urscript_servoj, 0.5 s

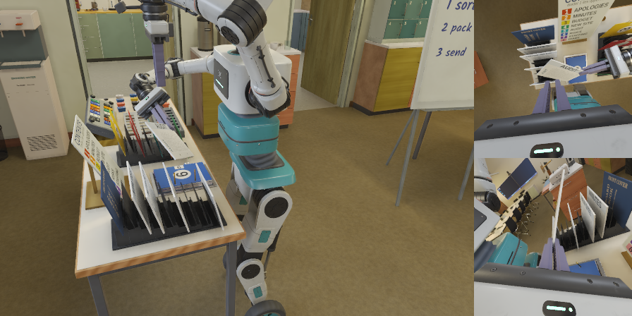R joints 68 50 -75 112 -45 57 -23, 336 3 1054, -33 85 -41, 76 -2 -65, 4. L joints 150 31 -111 94 -40 101 -118, 361 146 1267, 0 0 -100, 6 -100 0, 14. Torso joints 398. Base. Camera 425 1107 1540, -26 -83 -49, -96 29 3
servoj([1.1935, 0.8694, -1.3118, 1.9496, -0.7909, 0.9913, -0.4094]) # right
rq_move(246) # right
servoj([2.6107, 0.5466, -1.9352, 1.6451, -0.7029, 1.7562, -2.0664]) # left
rq_move(228) # left
set_torso([0.398])
set_base([0.000, 0.000, 0.0000])

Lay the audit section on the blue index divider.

servoj([0.8866, 1.2065, -1.2376, 2.2281, -0.5419, 0.7865, -0.5303]) # right
rq_move(254) # right
set_base([0.000, 0.000, -0.0001])
